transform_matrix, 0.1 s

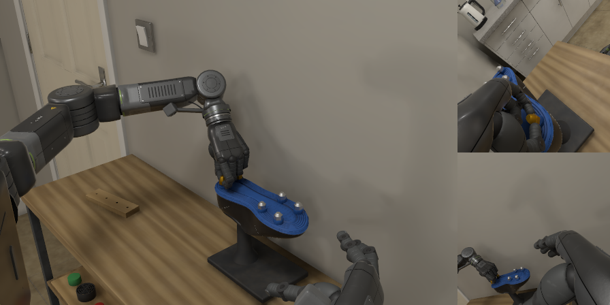R 463 -98 356, -21 95 -22, 93 27 25, 96, tips 15 -12 123, 21 106 124, 4 106 125, -13 107 122, -28 104 102. L 465 418 204, 0 -1 -100, -10 99 -1, 4, tips 17 -33 106, 18 -60 107, 6 -44 63, -10 -42 56, -22 -42 51. Base. Camera 246 -622 785, 20 88 -43, 97 -24 -6
right matrix: -0.295 0.932 -0.212 0.463 0.154 0.265 0.952 -0.098 0.943 0.248 -0.221 0.356; gripper: 0.096; thumb: 0.015 -0.012 0.123; index: 0.021 0.106 0.124; middle: 0.004 0.106 0.125; ring: -0.013 0.107 0.122; little: -0.028 0.104 0.102
left matrix: -0.995 -0.102 0.003 0.465 -0.102 0.995 -0.009 0.418 -0.002 -0.009 -1.000 0.204; gripper: 0.004; thumb: 0.017 -0.033 0.106; index: 0.018 -0.060 0.107; middle: 0.006 -0.044 0.063; ring: -0.010 -0.042 0.056; little: -0.022 -0.042 0.051
base: 0.000 0.000 0.000

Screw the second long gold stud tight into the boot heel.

right matrix: -0.296 0.931 -0.212 0.463 0.153 0.265 0.952 -0.098 0.943 0.249 -0.221 0.356
left matrix: -0.994 -0.111 0.002 0.465 -0.111 0.994 -0.010 0.418 -0.001 -0.010 -1.000 0.204; gripper: 0.003; thumb: 0.018 -0.033 0.105; index: 0.019 -0.060 0.107; middle: 0.006 -0.044 0.064; ring: -0.010 -0.041 0.057; little: -0.021 -0.041 0.052
